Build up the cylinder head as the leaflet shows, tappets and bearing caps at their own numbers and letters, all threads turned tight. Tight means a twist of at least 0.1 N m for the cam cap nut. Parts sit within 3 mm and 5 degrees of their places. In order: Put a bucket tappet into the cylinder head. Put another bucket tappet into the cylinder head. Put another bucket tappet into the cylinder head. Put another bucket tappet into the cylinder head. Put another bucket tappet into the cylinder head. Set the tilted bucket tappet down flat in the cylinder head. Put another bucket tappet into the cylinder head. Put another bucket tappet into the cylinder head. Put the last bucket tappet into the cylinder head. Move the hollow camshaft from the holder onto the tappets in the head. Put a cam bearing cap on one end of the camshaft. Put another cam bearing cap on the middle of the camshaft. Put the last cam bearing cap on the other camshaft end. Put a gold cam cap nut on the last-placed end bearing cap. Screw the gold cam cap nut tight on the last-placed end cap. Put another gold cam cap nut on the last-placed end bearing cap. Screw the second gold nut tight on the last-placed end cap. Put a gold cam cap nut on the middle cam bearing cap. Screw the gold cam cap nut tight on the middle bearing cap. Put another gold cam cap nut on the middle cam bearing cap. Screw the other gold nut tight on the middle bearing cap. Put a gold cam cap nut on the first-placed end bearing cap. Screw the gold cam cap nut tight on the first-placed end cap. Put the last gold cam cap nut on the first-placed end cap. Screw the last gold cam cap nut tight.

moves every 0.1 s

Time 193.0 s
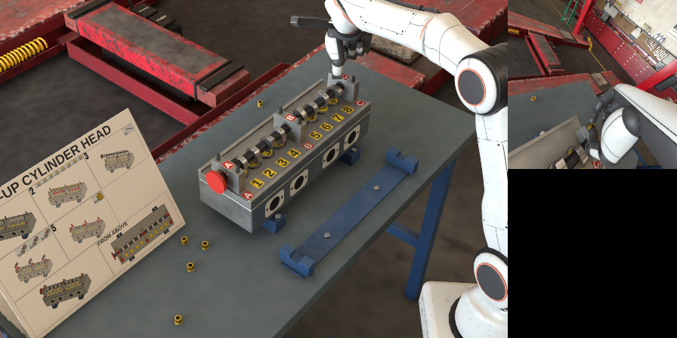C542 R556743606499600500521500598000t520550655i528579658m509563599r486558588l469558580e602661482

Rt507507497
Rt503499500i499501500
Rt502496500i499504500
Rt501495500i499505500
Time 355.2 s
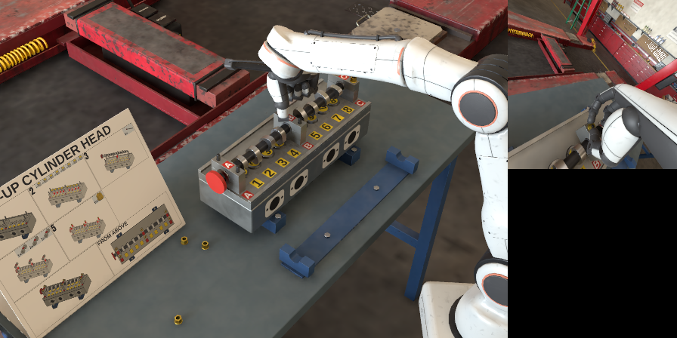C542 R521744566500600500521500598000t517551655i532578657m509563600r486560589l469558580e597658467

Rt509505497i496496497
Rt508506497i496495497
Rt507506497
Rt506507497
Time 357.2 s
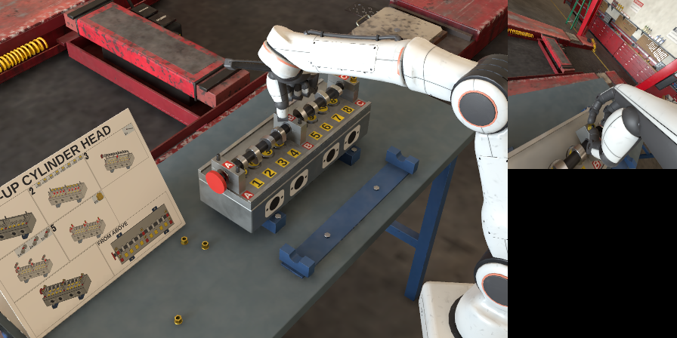C542 R521744566500600500521500598000t518551655i531578657m509563600r486560589l469558580e596658467

Rt509505497i496496497
Rt508506497i497495497
hold
Rt503499500i498501500
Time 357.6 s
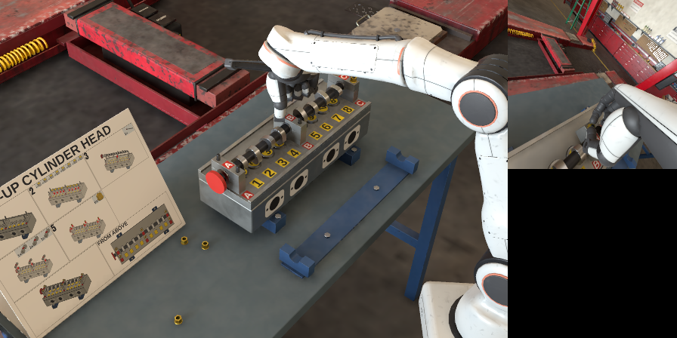C542 R521744566500600500521500598000t524550655i527579657m509563600r486560589l469558580e597658467

Rt502496500i499504500
Rt502494500i499505500
Rt498496500i501504500
Rt493499500i506501500
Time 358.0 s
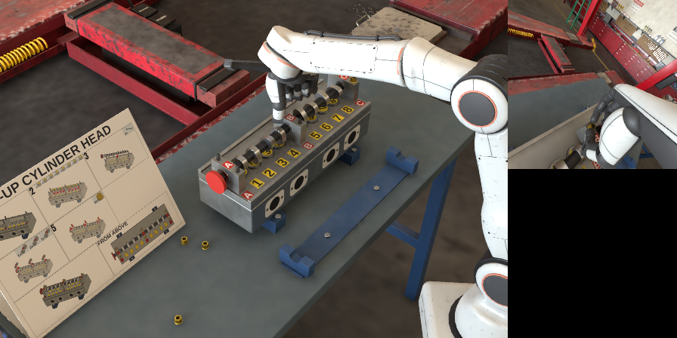C542 R521744566500600500521500598008t525545655i527585657m509563600r486560589l469558580e596658467

Rt488503500i511497500
Rt487506500i511494500
Rt492507499i506494499
Rt500507499i500494498
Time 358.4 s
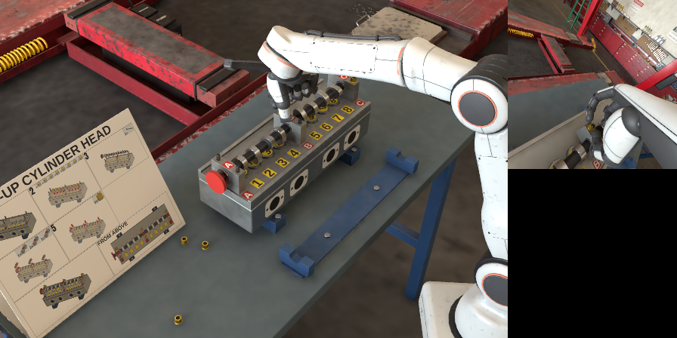C542 R521744566500600500521500598000t511551654i539578656m509563600r486560589l469558580e596658467

Rt505508498i495492497
Rt507508498i495492497
Rt507505499i497496499
Ri497497498
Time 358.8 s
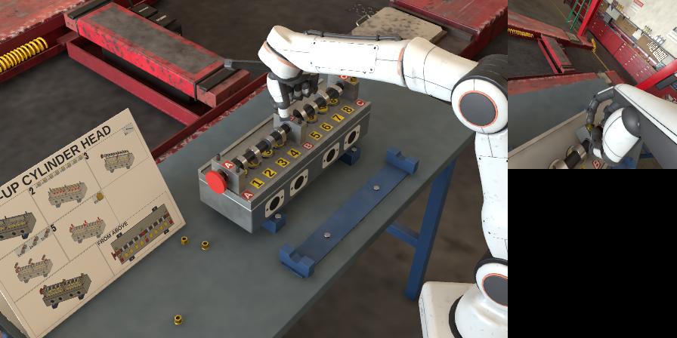C542 R521744566500600500521500598000t514554655i535575656m509563600r486560589l469558580e597658467

Rt507504498i496497498
Rt508504497i496497497
Rt508504497i495496497
Rt508505497i495496497
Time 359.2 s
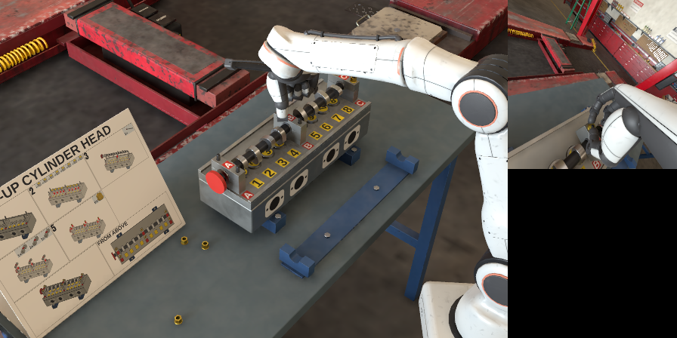C542 R521744566500600500521500598000t519551655i530578657m509563600r486560589l469558580e597658467

Rt509505497i496495497
Rt508506497
hold
Rt502497500i499503500
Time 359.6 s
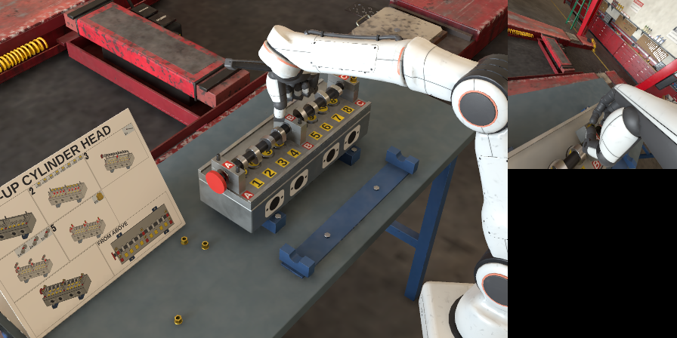C542 R521744566500600500521500598000t525550654i527579657m509563600r486560589l469558580e597658467

Rt501494500i498506500
Rt500495500i499505500
Rt495497500i504502500
Rt489501500i509498500
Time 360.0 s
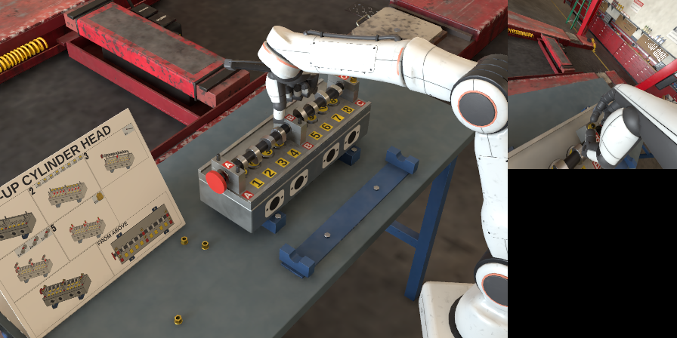C542 R521744566500600500521500598008t522545654i529584657m509563600r486560589l469558580e596658467

Rt487505500i512495500
Rt490507500i508494500
Rt497507500i503494499
Rt503508499i497493498
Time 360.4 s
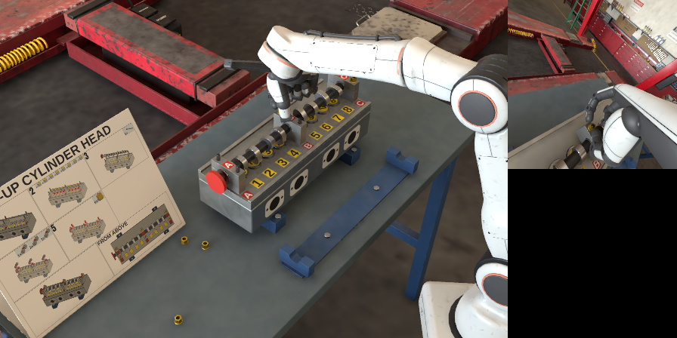C542 R521744566500600500521500598000t511553655i538577656m509563600r486560589l469558580e596658467

Rt507508498i495492497
Rt507505499
Rt507505498i497496498
Rt508504498i496497498
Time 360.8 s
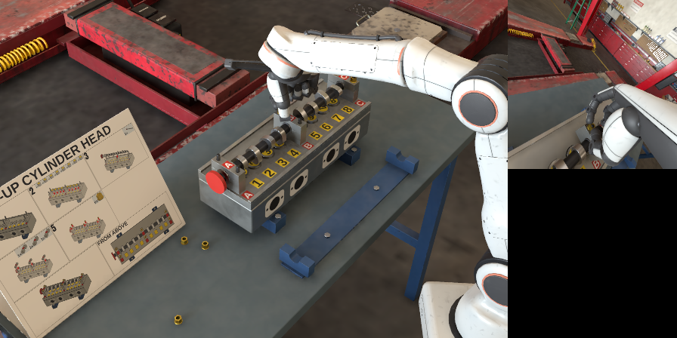C542 R521744566500600500521500598000t514553655i536575656m509563600r486560589l469558580e597658467

Rt508504497i495497497
Rt509505497i495497497
Rt508505496i495496496
Rt508505497i496495497
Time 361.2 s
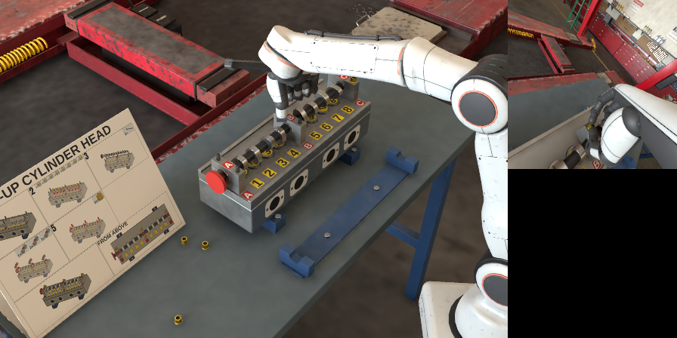C542 R521744566500600500521500598000t520551655i529579657m509563600r486560589l469558580e596658467

Rt508506497i497495497
hold
Rt503499500i499502500
Rt501496500i499504500
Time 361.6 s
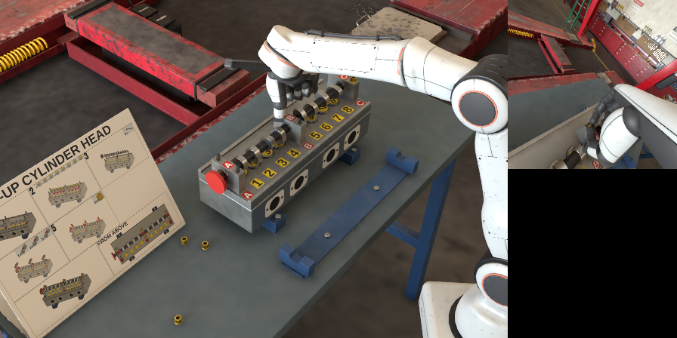C542 R521744566500600500521500598001t525549654i526581657m509563600r486560589l469558580e596658467

Rt501494500i499505500
Rt498496500i502503500
Rt492499500i507501500
Rt487504500i511497500
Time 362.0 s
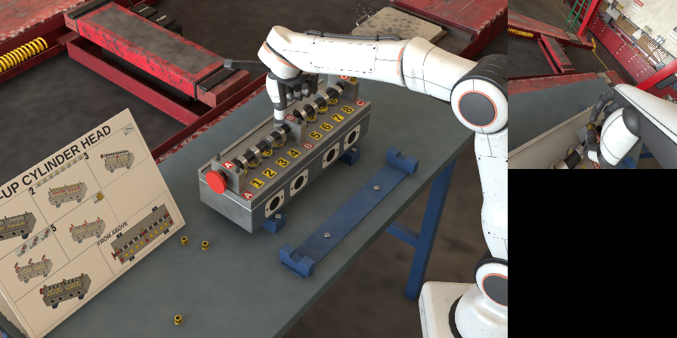C542 R521744566500600500521500598007t520545655i531584657m509563600r486560589l469558580e596658467

Rt488506500i511494500
Rt494507500i505494499
Rt501507499i499493498
Rt506508498i495492497
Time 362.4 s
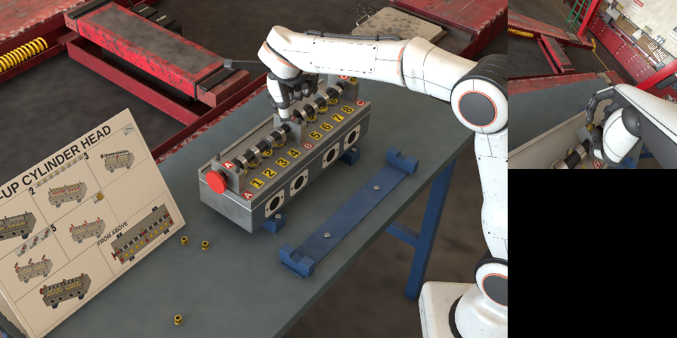C542 R521744566500600500521500598000t512553654i537575655m509563600r486560589l469558580e596658467

Rt506508498i495492497
Rt506505499i497496499
Rt507504498i497497498
R501500500t508504497i496497497
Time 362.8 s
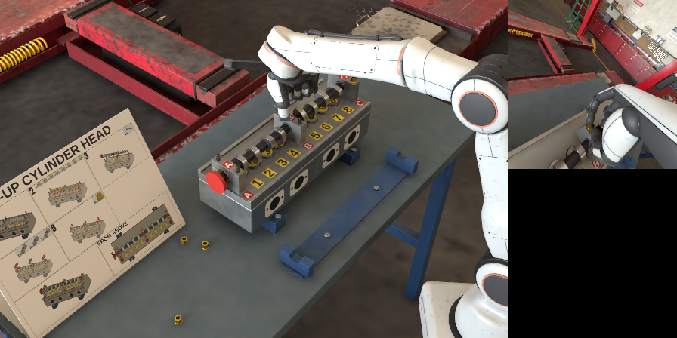C542 R521744566500600500521500598000t515553655i535575656m509563600r486560589l469558580e597658467

Rt508504497i495497497
Rt509505497i495497497
Rt508505497i495496497
Rt508506497i496495497
